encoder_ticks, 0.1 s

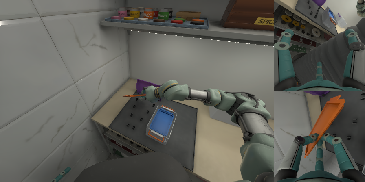R joints 68 49 -76 122 64 -70 -91, 550 -124 186, 61 40 -68, -75 1 -66, 0, tips 0 -9 146, 5 4 146, -5 4 146. L joints -58 25 31 138 -90 67 -118, 182 218 112, 52 -79 -32, -9 -43 90, 142, tips 0 82 147, 71 -41 147, -71 -41 147. Torso joints 457. Base. Camera 106 -14 640, 73 -12 -67, -17 -99 0
2817,2602,1189,3440,2774,1257,1017,0,0,-9,146,5,4,146,-5,4,146,1391,2338,2398,3615,1027,2810,707,142,0,82,147,71,-41,147,-71,-41,147,457,0,0,2048

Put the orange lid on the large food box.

2743,2648,1190,3462,2580,1426,806,15,0,9,135,-16,-9,129,16,-9,129,1391,2338,2398,3615,1027,2810,707,142,0,82,147,71,-41,147,-71,-41,147,457,0,0,2048
